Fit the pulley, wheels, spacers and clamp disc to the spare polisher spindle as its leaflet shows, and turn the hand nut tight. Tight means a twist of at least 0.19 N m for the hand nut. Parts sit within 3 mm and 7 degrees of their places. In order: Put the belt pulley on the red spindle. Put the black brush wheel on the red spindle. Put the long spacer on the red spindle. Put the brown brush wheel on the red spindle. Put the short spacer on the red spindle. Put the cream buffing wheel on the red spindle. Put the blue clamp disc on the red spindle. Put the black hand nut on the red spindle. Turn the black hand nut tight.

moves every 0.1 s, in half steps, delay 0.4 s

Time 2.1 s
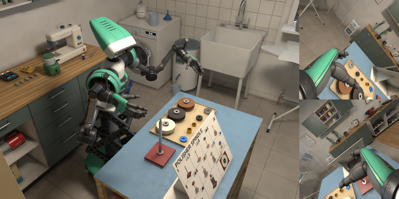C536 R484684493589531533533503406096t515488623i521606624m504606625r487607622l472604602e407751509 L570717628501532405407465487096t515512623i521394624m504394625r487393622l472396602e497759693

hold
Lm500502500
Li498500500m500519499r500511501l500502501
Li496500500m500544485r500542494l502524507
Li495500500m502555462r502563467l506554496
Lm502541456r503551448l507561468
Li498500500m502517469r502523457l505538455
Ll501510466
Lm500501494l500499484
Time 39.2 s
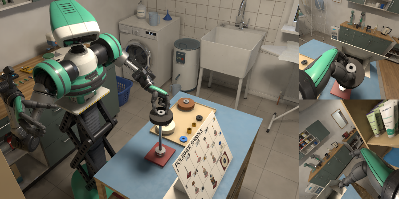C536 R408644419595531497496503400096t515488623i521606624m504606625r487607622l472604602e352712461 L509698492501567426400500499021t515480624i515433625m506455562r490458556l478458551e489713599

L502510500
L502510500
L500514500
L502512500t498482496
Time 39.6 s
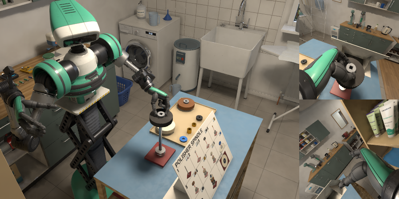C536 R408644419595531497496503400096t515488623i521606624m504606625r487607622l472604602e352712461 L509701492501567426400500499021t515480624i515433625m506455562r490458556l478458551e488714600

L502504500
hold
hold
L502522500e498502512
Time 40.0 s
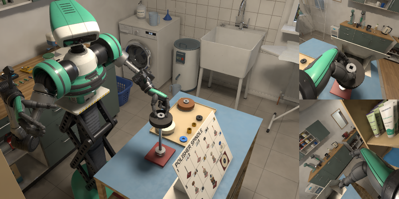C536 R408644419595531497496503400096t515488623i521606624m504606625r487607622l472604602e352712461 L509703492501568426400500499021t516480624i515433625m506455562r490458556l478458551e488715601

L502546500e492510522
L504568502e486518528
L504576502e482524528
L504582500e478524528
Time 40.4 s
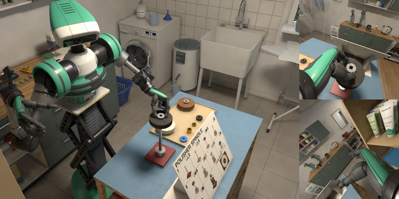C536 R408643419595531497496503400096t515488623i521606624m504606625r487607622l472604602e352712461 L509704492501567426400500499021t515480624i515433625m506455562r490458556l478458551e488715601

L504586498500498498500e478522526
L504584500e478518522
L504586500e478518520
L506584500e478518516
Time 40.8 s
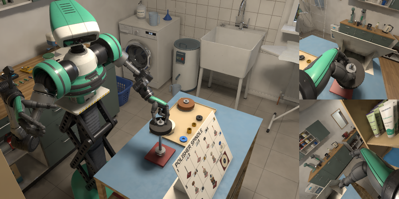C536 R408644419595531497496503400096t515488623i521606624m504606625r487607622l472604602e352712461 L508719492501567426400500499022t515481624i515434625m506455562r490458556l478458551e484719607

L506580500e480516514
L506570500e482514510
L506558500e486510506
L506544498
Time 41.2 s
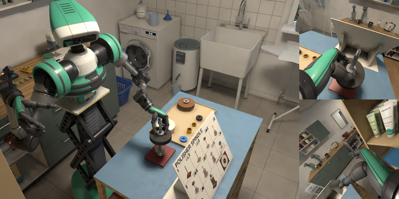C536 R408643419595531497496503400096t515488623i521606624m504606625r487607622l472604602e352712461 L508735492501567426400501499022t515481624i515434625m506455562r490458556l478458551e480723610

L504536500
L506524498
L506518498
L506508498
